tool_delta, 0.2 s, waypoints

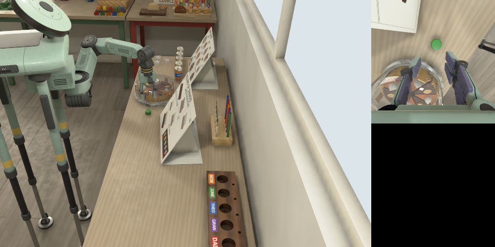R -187 937 1625, 0 100 1, -95 1 -32, 52. Base. Camera 1045, 1 57 82, 100 -2 0

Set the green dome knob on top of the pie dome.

R520510545499501500500 B500500500
